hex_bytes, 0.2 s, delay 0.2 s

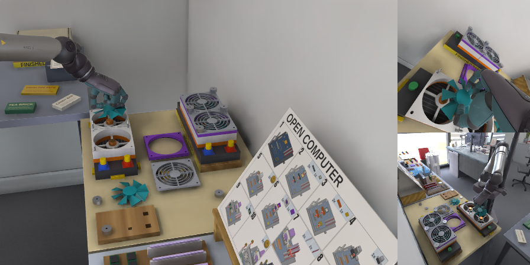R -259 736 1265, 0 100 0, 99 0 16, 20, tips 17 22 107, 17 70 108, 6 44 65, -10 41 57, -22 41 52. Base. Camera 848, 1 54 84, 100 -2 0

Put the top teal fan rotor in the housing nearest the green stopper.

8057F48338047ED80AF10800800800800800800800800800800800800800800800800800800
